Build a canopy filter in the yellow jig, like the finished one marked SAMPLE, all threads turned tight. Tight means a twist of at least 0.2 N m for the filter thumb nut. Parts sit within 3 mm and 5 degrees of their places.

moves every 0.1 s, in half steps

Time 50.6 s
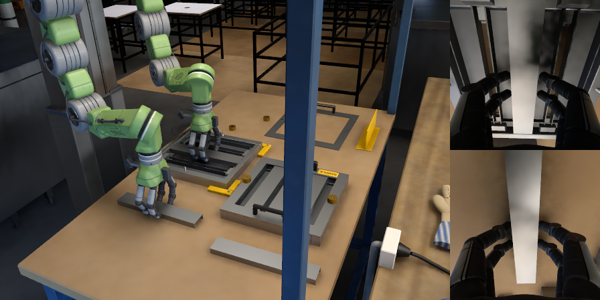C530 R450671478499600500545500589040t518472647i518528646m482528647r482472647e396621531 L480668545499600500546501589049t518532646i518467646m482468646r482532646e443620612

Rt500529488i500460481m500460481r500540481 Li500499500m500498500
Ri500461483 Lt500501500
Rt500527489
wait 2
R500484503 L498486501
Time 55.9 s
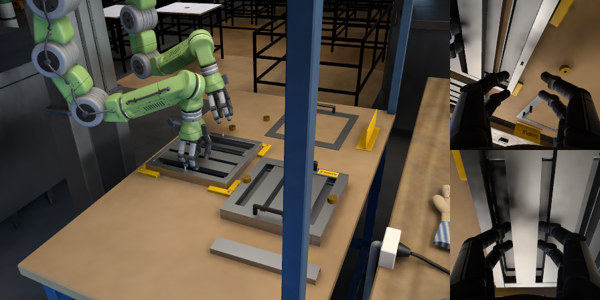C530 R473668531499600500545500589041t518471646i518528646m482528646r482470647e398620536 L496651577526595480510518598052t518533646i518466646m482466646r482533646e424620634

hold
Rt500499500m500504501
Ri500503501
Rm500504501
Ri500504501m500505501
hold
Ri500504501m500506501
R498500501
R498490501i500505501
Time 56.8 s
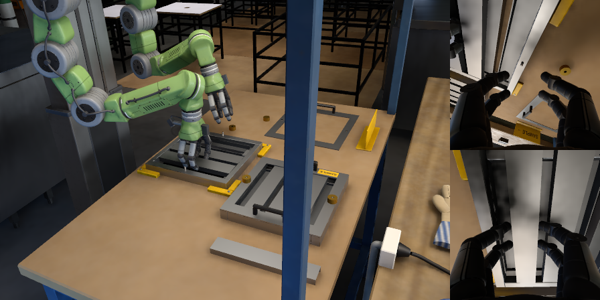C530 R473667531499600500545500589044t518469646i518529646m482529646r482470646e398619536 L496651577526595480510518598052t518533646i518466646m482466646r482533646e424620634

R498478501t500498500i500507501m500509501r500497500
R500466503500500500500t500496500i500507500m500509500r500496500
R498460501i500502500m500503500r500496501
R498472501m500499500
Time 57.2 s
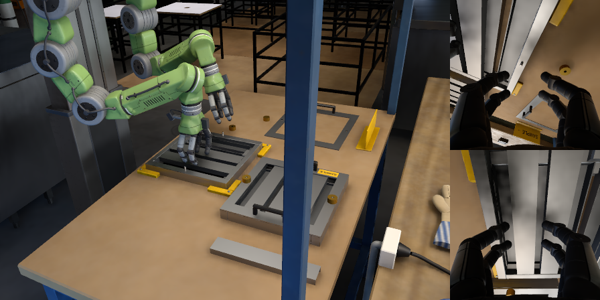C530 R473661531499600500545500589054t518466646i518536647m482538647r482467646e399618536 L496651577526595480510518598052t518533646i518466646m482466646r482533646e424620634

Rt500499501
Rr500499500
hold
B501500500
R497498500 B508502500
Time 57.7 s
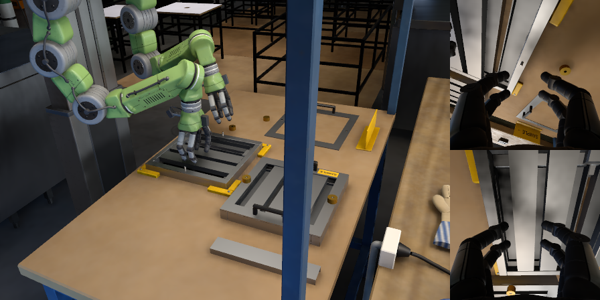C530 R473660531499600500545500589054t518465647i518536647m482536647r482465647e399618536 L496651577526595480510518598052t518533646i518466646m482466646r482533646e424620634

B520507501
B533511502
B544515503
B550517503
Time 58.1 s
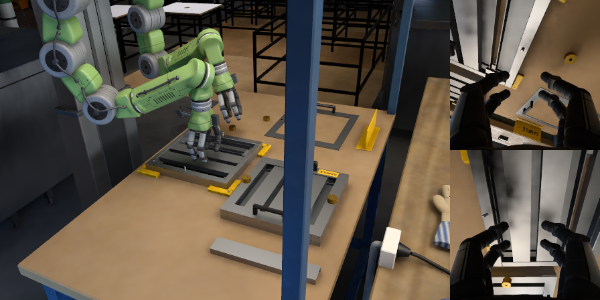C530 R484659529500600500545500589054t518465647i518536647m482536647r482465647e412618534 L507650575526594480510518598052t518533646i518466646m482466646r482533646e436620632

B551517503
B546515502
B536512502
B523508501
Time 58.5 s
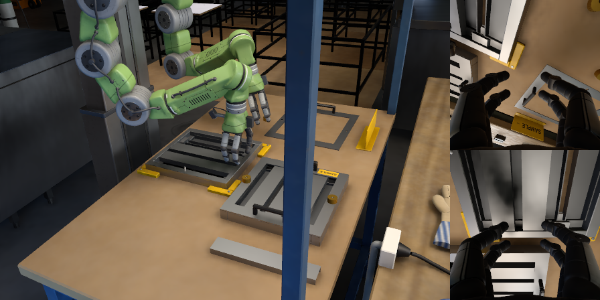C530 R507661526498600500544500590054t518465647i518536647m482536647r482465647e432618531 L530652573525595480509518598052t518533646i518466646m482466646r482533646e455620629

hold
hold
hold
hold
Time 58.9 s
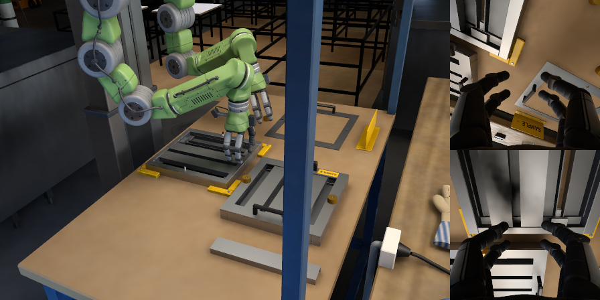C530 R507660527499600500544500590054t518465647i518536647m482536647r482465647e434618530 L530651573526594480509518598052t518533646i518466646m482466646r482533646e457620629

hold
hold
hold
hold
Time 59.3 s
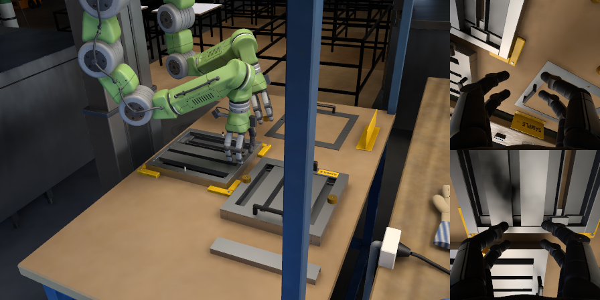C530 R508660526499600500544500590054t518465647i518536647m482536647r482465647e434618530 L531651572526595480509518598052t518533646i518466646m482466646r482533646e457620629

hold
R494496500
R497486497
R501474492500500497500
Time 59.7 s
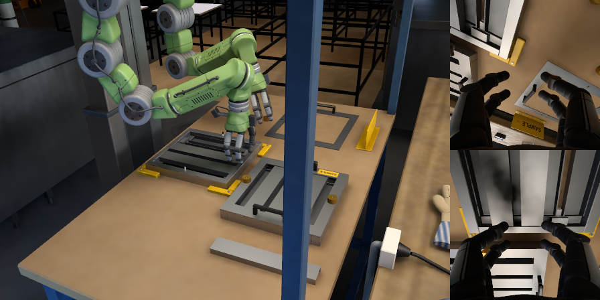C530 R508660526499600500544500590054t518465647i518536647m482536647r482465647e435617530 L530651573526595480509518598052t518533646i518466646m482466646r482533646e457620629

R501464477499500493500
R501462456498500489500
R501470435494500481500
R500484418492500473500
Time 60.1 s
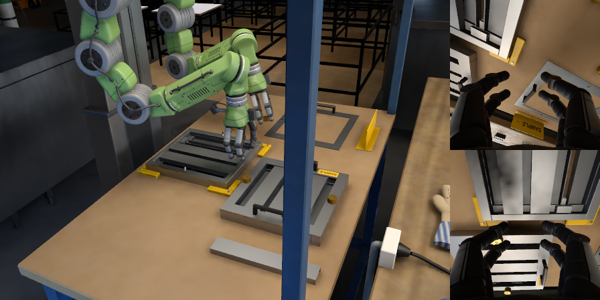C530 R509653520506600500544498590054t518465647i518536647m482536647r482465647e433617530 L531651572526595480509518598052t518533646i518466646m482466646r482533646e457620629

R502492408488500468500
R503494401482500468500
R505498400478502469500
R505500397476502470500
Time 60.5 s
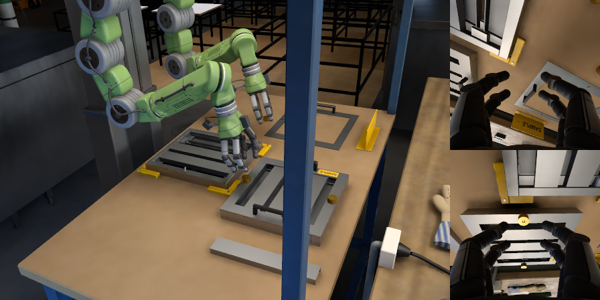C530 R510651500527596490543497590054t518465647i518535647m482535647r482465647e426620531 L530651572526595480509518598052t518533646i518466646m482466646r482533646e457620629

R507500396477502477500
R508500394478502484500
R510498393483502496500
R510498393488502505500
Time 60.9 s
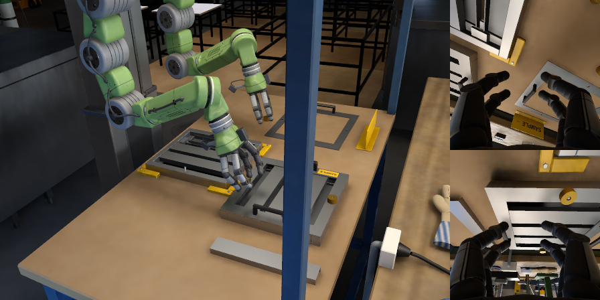C530 R512651478540589477544504590054t518465647i518535647m482535647r482465647e427621530 L530651573526595480509518598052t518533646i518466646m482466646r482533646e457620629

R510498390498504515500
R511500392504502523500
R512498393511502528500
R511500397518502529500
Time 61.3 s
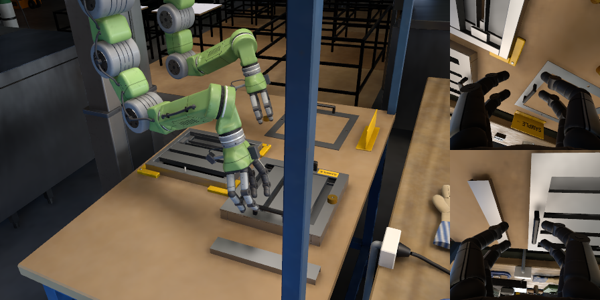C530 R515651453526594478544509589054t518465647i518535647m482535647r482465647e444617515 L531651572526595480509518598052t518533646i518466646m482466646r482533646e457620629

R509500404521502530500
R508502413521500527500
R506506425520500523500
R505514439519500518500
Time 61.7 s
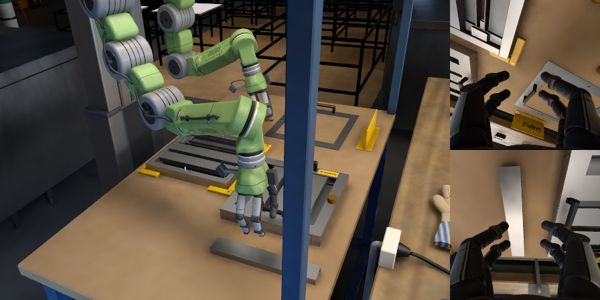C530 R516652436509599491543504590054t518465647i518535647m482535647r482465647e460604494 L531651572526595480509518598052t518533646i518466646m482466646r482533646e457620629

R501522456512500514500
R502526472507500508500
R499524487
R499518496500500500500
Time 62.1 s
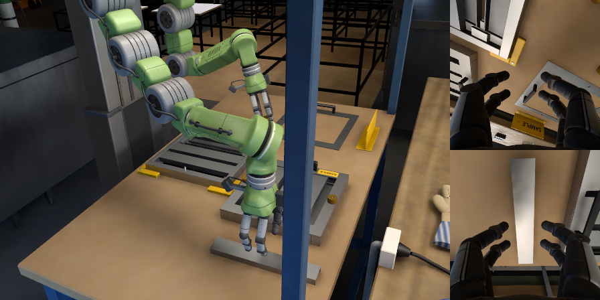C530 R517658427500600500543500590054t518465647i518535647m482535647r482465647e466596485 L531651572526595480509518598052t518533646i518466646m482466646r482533646e457620629

R498512501
R500506500
R500504503
hold
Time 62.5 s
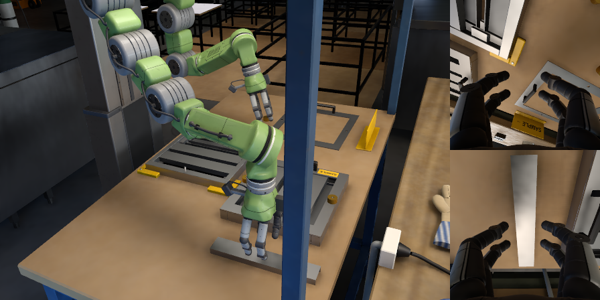C530 R517660427500600500543500590054t518465647i518535647m482535647r482465647e466596485 L530651572526595480509518598052t518533646i518466646m482466646r482533646e457620629

hold
hold
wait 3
R498496504
hold
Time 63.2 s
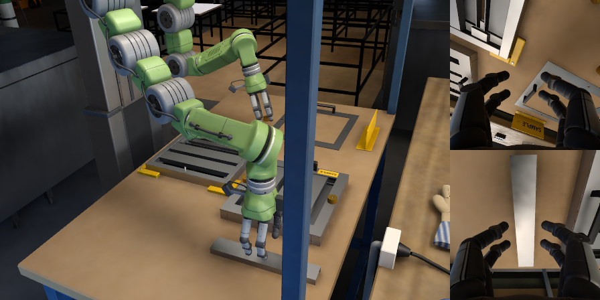C530 R517660427500600500543500590054t518465647i518535647m482535647r482465647e466596485 L530651572526595480509518598052t518533646i518466646m482466646r482533646e457620629

hold
hold
R503514500
R506530500
R503538500
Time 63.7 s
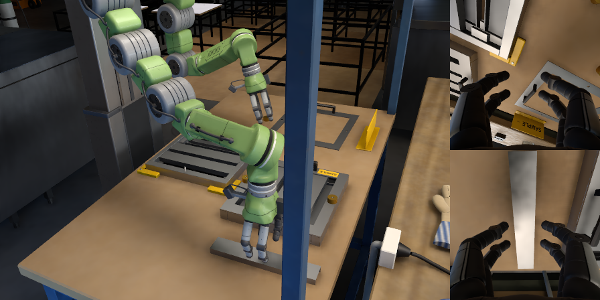C530 R518663427500600500543500590054t518465647i518535647m482535647r482465647e466596485 L530651572526595480509518598052t518533646i518466646m482466646r482533646e457620629

R501534502
R497530503
R497522503
R497514503
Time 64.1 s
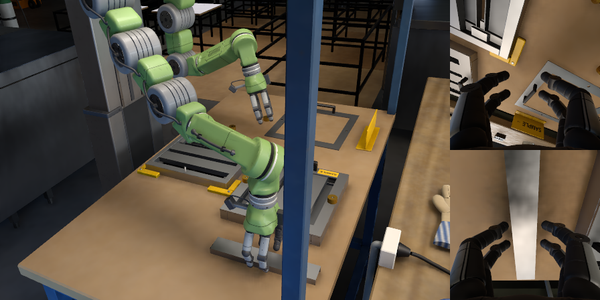C530 R518670427500600500543500590054t518465647i518535647m482535647r482465647e467596484 L531651572526595480509518598052t518533646i518466646m482466646r482533646e457620629

R498506501
R498504501
hold
hold
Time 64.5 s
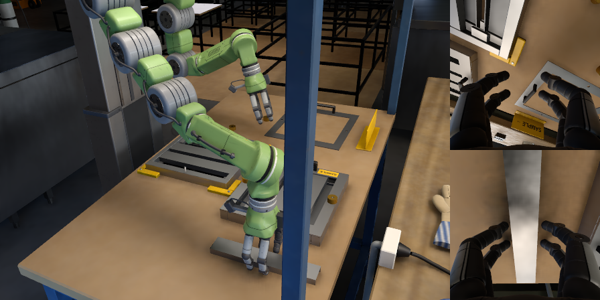C530 R518671427500600500543500590054t518465647i518535647m482535647r482465647e467596484 L530651572526595480509518598052t518533646i518466646m482466646r482533646e457620629

Rt500503500i500497500m500497500r500503500
Rt500505500i500495500m500495500r500505500
Rt500506500i500495500m500495500r500505500
Rt500506500i500495500m500495500r500505500
